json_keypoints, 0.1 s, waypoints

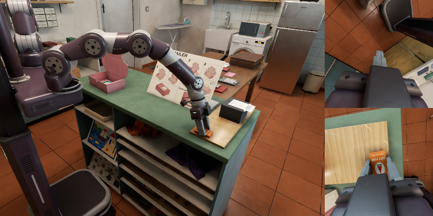R 462 -631 29, 5 -36 -93, -99 -16 1, 44. L 143 471 131, -15 -18 -97, -63 -74 23, 0. Base. Camera -205 -974 551, 64 58 -50, 69 -72 4
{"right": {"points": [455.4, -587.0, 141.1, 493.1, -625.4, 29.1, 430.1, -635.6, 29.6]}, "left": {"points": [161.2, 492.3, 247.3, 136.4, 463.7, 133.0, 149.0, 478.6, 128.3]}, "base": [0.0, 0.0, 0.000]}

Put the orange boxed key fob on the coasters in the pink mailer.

{"right": {"points": [454.7, -587.8, 141.2, 488.7, -626.1, 29.2, 434.5, -635.4, 29.5]}, "left": {"points": [162.0, 491.7, 248.2, 137.0, 463.3, 133.9, 149.7, 478.1, 129.2]}, "base": [0.0, 0.4, 0.000]}
